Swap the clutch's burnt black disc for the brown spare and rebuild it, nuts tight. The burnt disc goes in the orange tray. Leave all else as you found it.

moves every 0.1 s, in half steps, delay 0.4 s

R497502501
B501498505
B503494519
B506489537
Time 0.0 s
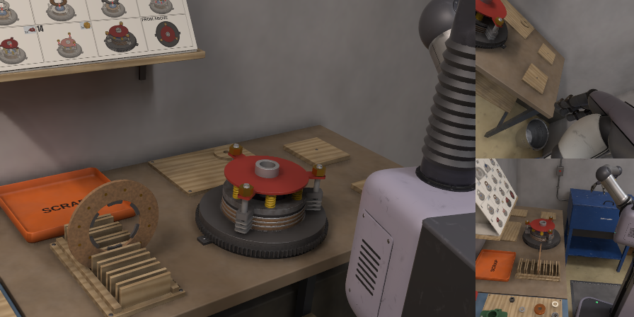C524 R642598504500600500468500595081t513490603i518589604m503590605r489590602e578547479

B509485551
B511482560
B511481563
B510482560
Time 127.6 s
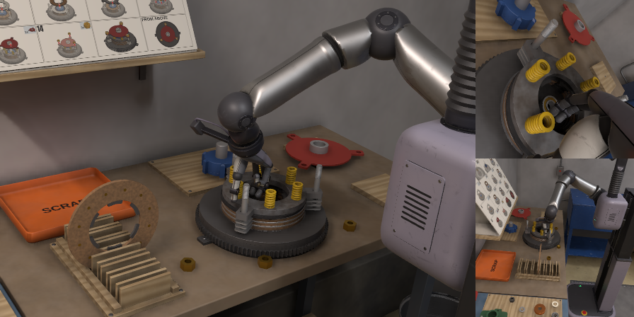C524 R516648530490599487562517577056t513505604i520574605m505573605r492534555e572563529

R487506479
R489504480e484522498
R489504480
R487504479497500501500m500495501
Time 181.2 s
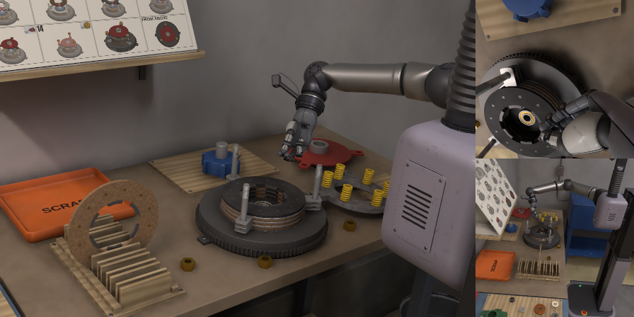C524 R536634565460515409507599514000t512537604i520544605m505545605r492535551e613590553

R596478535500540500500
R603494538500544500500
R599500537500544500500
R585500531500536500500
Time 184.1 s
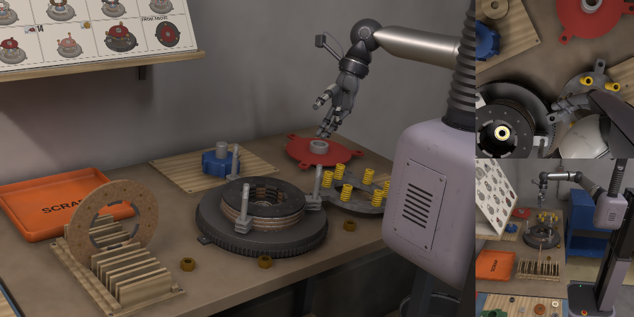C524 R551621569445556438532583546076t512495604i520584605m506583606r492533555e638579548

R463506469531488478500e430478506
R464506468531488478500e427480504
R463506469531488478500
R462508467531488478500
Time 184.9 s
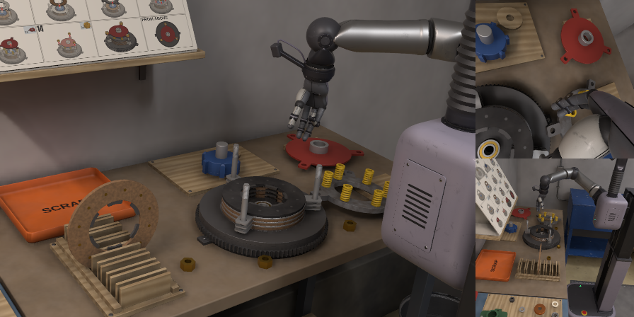C524 R539624561472587459541550577076t512495604i520584605m506583606r492533555e619568548

R476552484521492485500e432514496
R488564493e451530504
R497568501506498496500e468538509
R504572506e476542512
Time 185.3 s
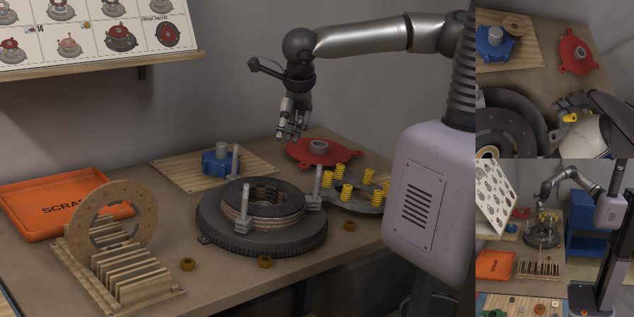C524 R534628557486595473540530586076t512495604i520584605m506583606r492533555e607564546

R506570507
R504568506
R505564504
R503556503
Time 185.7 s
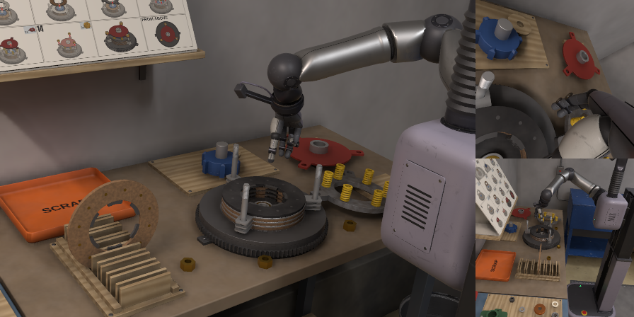C524 R532639557491597478540524589076t512495604i520584605m506583606r492533555e601569547

R502548501
R504530506
R508516512
R512504518
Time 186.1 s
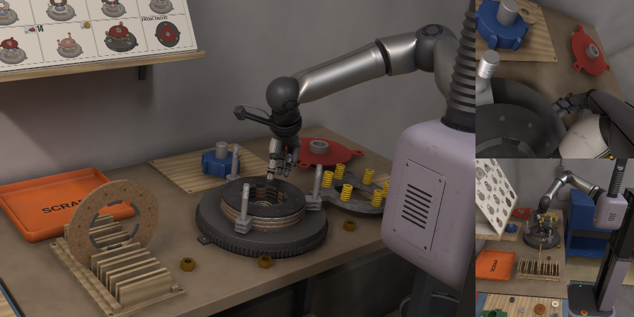C524 R533651558491597478540524589076t512495604i520584605m506583606r492533555e600573548

R513500521e504518506
R512500522
R512500522t500502501
R509500515
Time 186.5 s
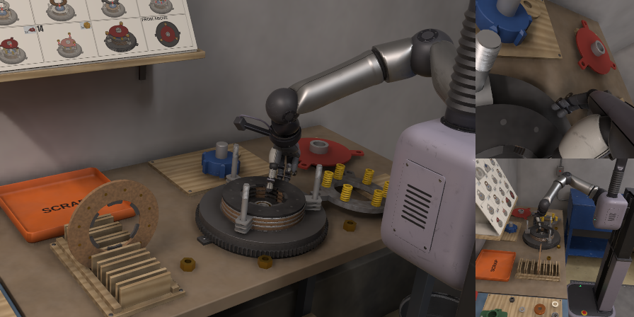C524 R534655561491597478540524589077t512494604i520584605m506583606r492533555e600575549

hold
Rt501504501
hold
Rt500504501
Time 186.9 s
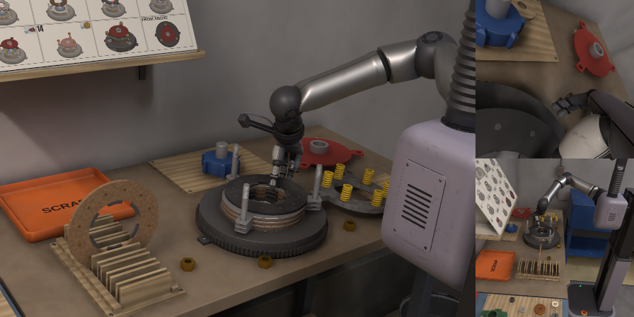C524 R536654565491597478540524589078t512493604i520584605m506583606r492533555e602576549

hold
hold
hold
hold
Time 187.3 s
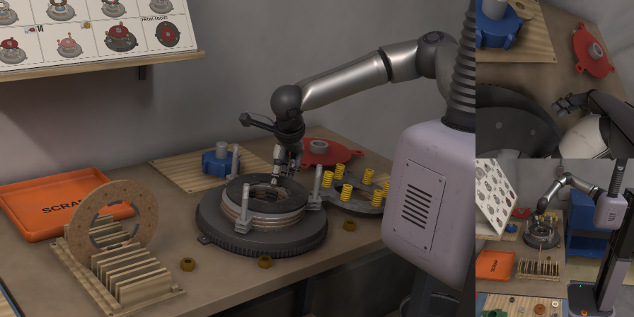C524 R536654565491597478540524589076t513495604i520584605m506583606r492533555e602576550

Rt500503500
Rt500504500
hold
hold
hold
Rt500502501
Rt500501501
R503502499
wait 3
R499496493492500503500t500501500i500496500m500497500
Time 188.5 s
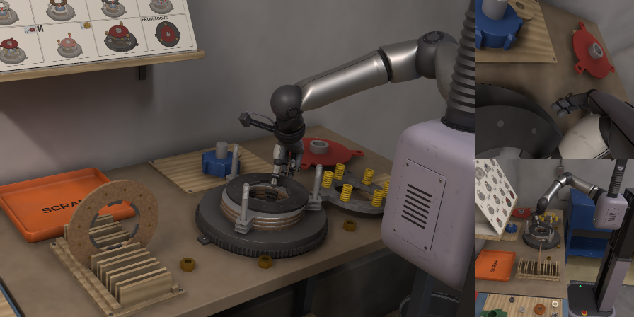C524 R536654565491597478540524589076t513496605i520584605m506583606r492533555e602576550

R496490490486500507500t500499500i500488500m500489500
R496490490481498509500i500488500m500489500
R499494493478498511500i500489500m500489500
R502498496476500510500i500488500m500488500
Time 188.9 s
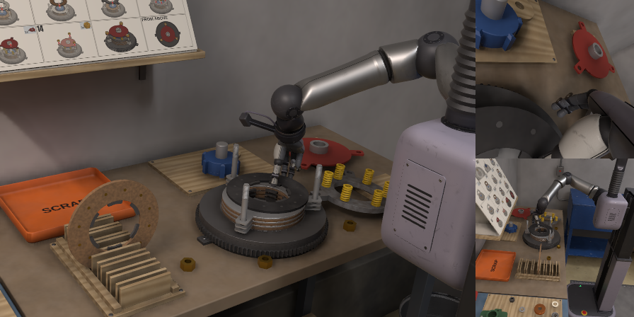C524 R536654565490597477540525588075t513495605i520583605m506583606r492533555e603576550

R503500499476500512500i500488500m500488500
R502502501476500512500t500506501i499498500m500498499
R502504501476500512500t501528500i499491498m499491496r500501498
R503504499476500510500t500505500i500496500m500495500r500501500
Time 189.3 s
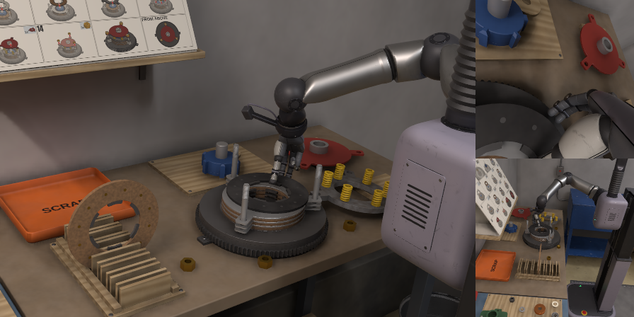C524 R535653564485592465537538585061t513494605i520567605m506568606r492533555e606577550

R503504499476500510500t500504498m500497501r500500501
R503504499476500510500t500502499m500500502
R503504499476500512500t500507499
R503504499476500512500t500512500
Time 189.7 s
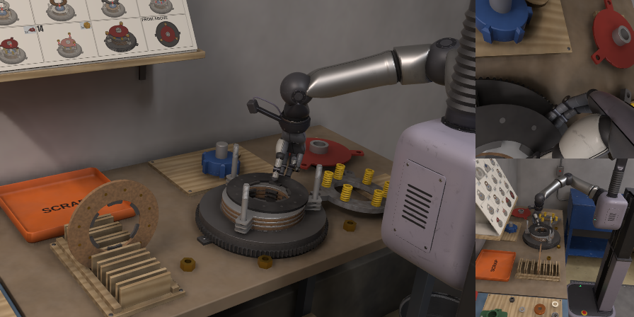C524 R535653564478584450534554577037t513508606i520557605m505558605r492534555e610580551

R503504499476500512500t501514498i499494498m500494497r500500499e496536505
R503504499476500510500t503533489i498484495m499484493r500500498
R503504499478500511500t500502500i500501500m500501500r499500500
R503502499486500507500t499493502i501507502r500500501
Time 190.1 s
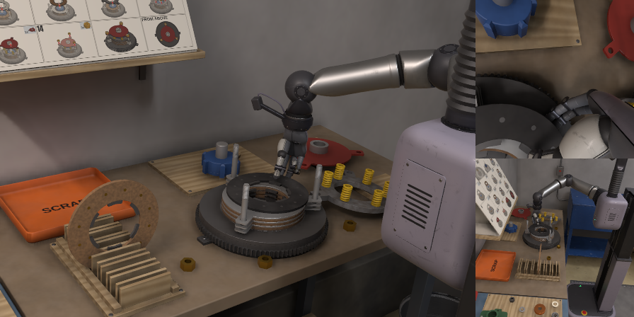C524 R535653564474575440531566569031t513514605i520557605m505558606r492534556e612583552

Rt499490503i501509502m501509503
R500502496497500501500i500504501m500504501
R500500494t500504500i500496500m500496500
Rt500507500m500495500
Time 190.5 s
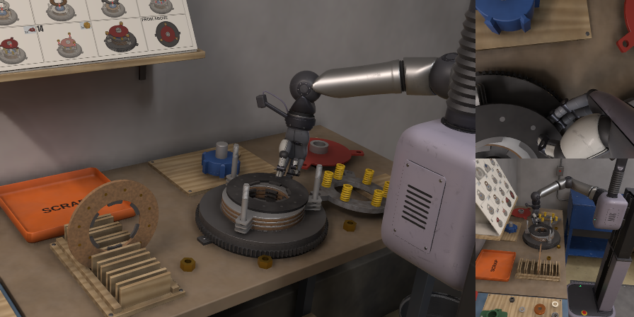C524 R535653564469565431526576560017t513525603i520554605m505554604r491534555e614587553

Rt500507500i500494500m500495500
Rt500505500i500495500m500495500
Rt499500500i500495500m500495500
Rt500499500i500494500m500495500
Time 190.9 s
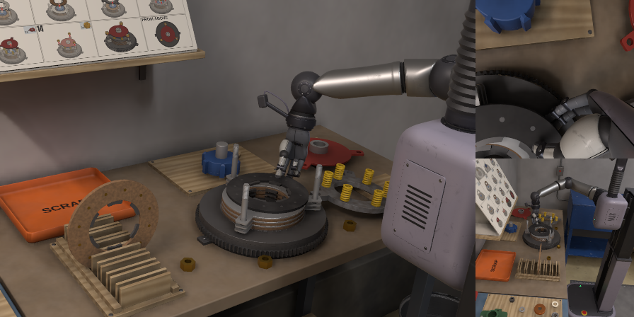C524 R535653564469564430526577559018t513524605i520554605m505555605r492534556e614587553

Ri500494500m500495500
Ri500499500m500495500
Rm500495500
Rt501514496i498492497m500496497r500500499
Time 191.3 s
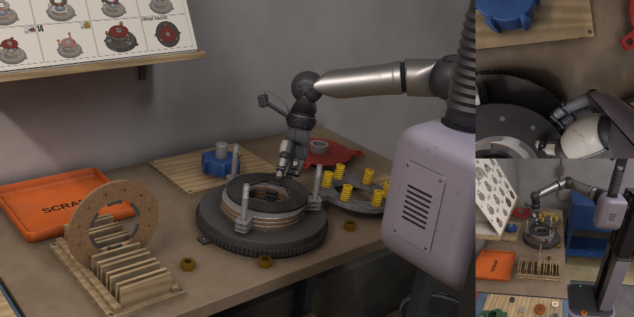C524 R535653564469564430526577559011t513526605i520549606m505549605r492534556e614587553

Rt504533484i496481492m499487491r500500498
Rt507545468i493473485m498479483r500500497
Rt509546464i494472483m498476482
Rt509545466r500500498
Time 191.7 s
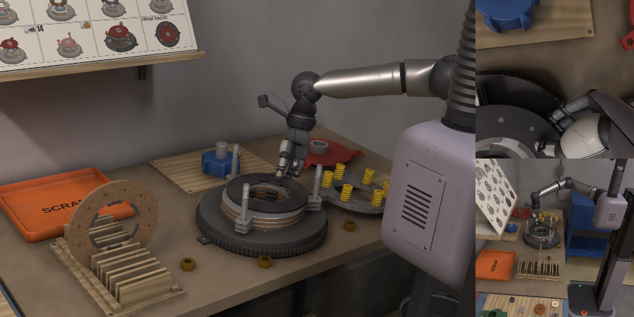C524 R535653564469564430526577559008t513526605i520547606m505545606r492534556e614587553

Rt508544466m498476482r500500498
Rr500500498
Ri493473483r500500498
hold
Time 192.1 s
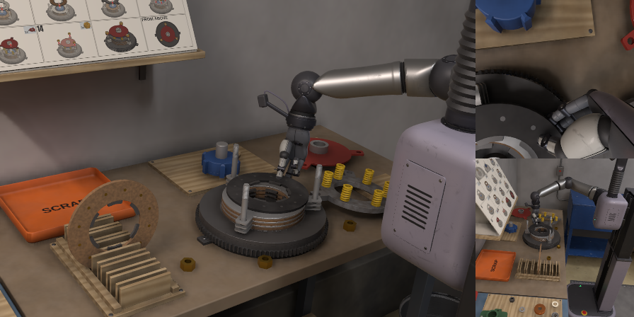C524 R535653564469563429526577558002t513531603i520545605m505545605r492534552e614587553

R501500498503500499500t508542467m498476481r500500498
R503496499494500504500
R503490499484500508500
R503484499476500512500r500501499
R503482499473500513500
R503480499473500513500t508541469m498475480r500501499
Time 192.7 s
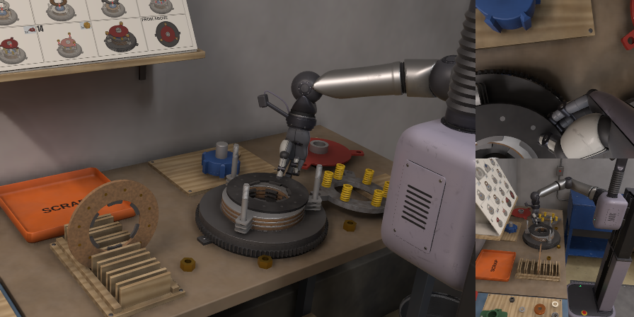C524 R535653564469563429526578557001t513531603i520545605m505545605r492534549e614588553

R503478499472500515500
R503474497470500514500
R503470497470500514500i493475484m498476482r499501499
R503466497469500513500
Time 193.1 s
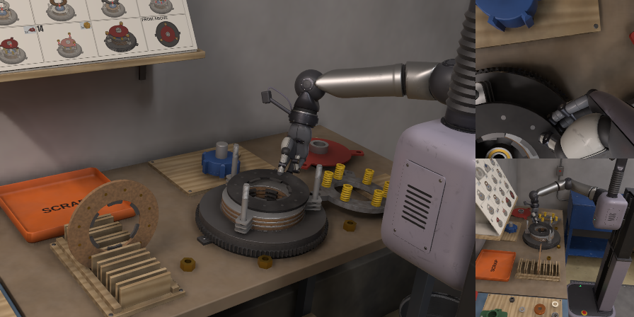C524 R535650564464547420520588543000t513533602i520544605m505544605r492535548e615590553

R504458495470500514500t508543467i493476485m498478483
R504446495474500511500
R504434495479498509500t508545465i494478486m498480485e476504501
R503418497487500505500t509546464i494480487e476496501
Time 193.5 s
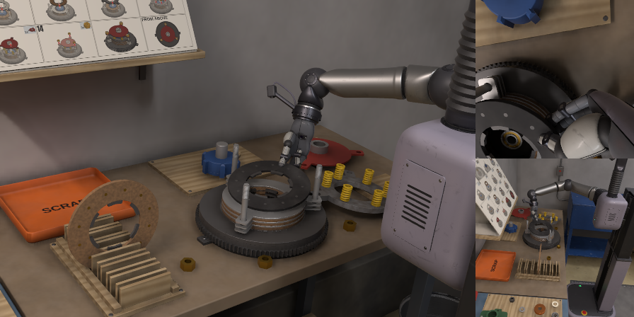C524 R536645564461532413513595529000t513531603i520543604m505543603r491536547e615593553

R507410499e481480499
R526412506497510501500e510472498
R550424516499520502500e535478499
R575450527499532502500
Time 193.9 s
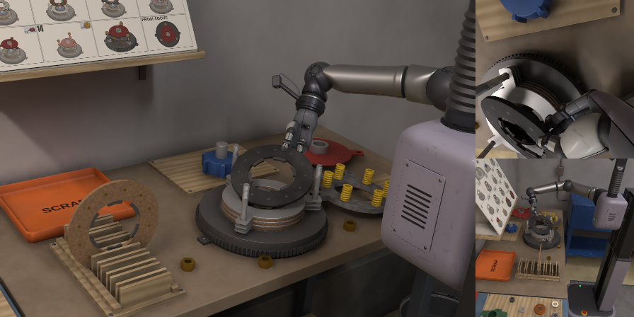C524 R536635565460516410507599515000t512529604i519540604m505542603r491536547e615593553

R596476535499540502500
R603494538499544502500
R601498538499542502500
R585500529497536501500
